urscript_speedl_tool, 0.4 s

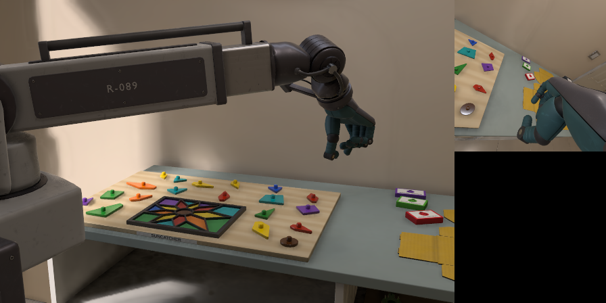R 227 256 962, -1 100 -1, 71 1 70, 12, tips 17 26 104, 17 69 105, 7 36 87, -9 32 78, -19 32 70. Base. Camera 489, 0 24 97, 100 0 0

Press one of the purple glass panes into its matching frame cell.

speedl(in_tool([0.175, 0.161, 0.086, 0.00, -0.01, 0.22]), a=5)
rq_move(234)
set_thumb([-0.001, 0.003, -0.001])
set_index([0.000, -0.009, -0.002])
set_middle([0.000, -0.003, -0.010])
set_ring([0.000, -0.002, -0.008])
set_little([0.000, -0.001, -0.008])
set_base([0.000, 0.000, 0.000])
